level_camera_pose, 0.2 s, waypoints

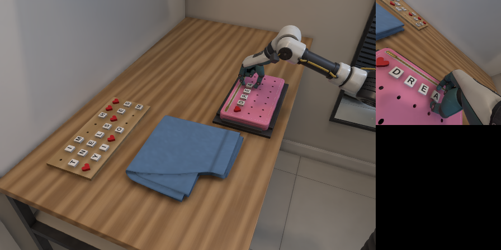R 236 652 1002, 0 100 0, -90 1 43, 19, tips 15 23 124, 15 70 125, 7 44 69, -10 40 61, -21 39 56. Base. Camera 710, 0 65 76, 100 0 0
R559663501500600500410501543019t500500500i500500500m500500500r500500500l500500500 B500500500

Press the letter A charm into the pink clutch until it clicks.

R560660500501600500410501543019m500500501r500500502l501500503
